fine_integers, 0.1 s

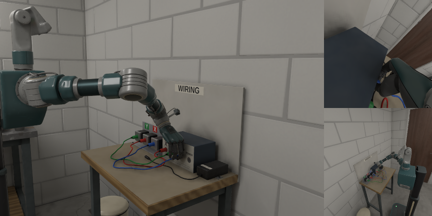R 557 -376 59, 12 -1 -99, -9 -100 0, 10, tips 15 33 125, 21 58 127, 7 58 126, -12 52 122, -27 51 109. Base. Camera -244 -1167 459, 66 74 -16, 75 -67 1
55698,-37565,5910,31263,-1475,1898,973,1535,3295,12484,2054,5776,12652,706,5761,12622,-1247,5174,12184,-2738,5069,10935,0,0,0

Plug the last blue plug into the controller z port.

55555,-37438,5830,31272,-1459,1927,0,2259,8278,9428,1908,2705,11041,515,4093,11765,-1129,4473,11861,-2722,5130,10932,0,0,0
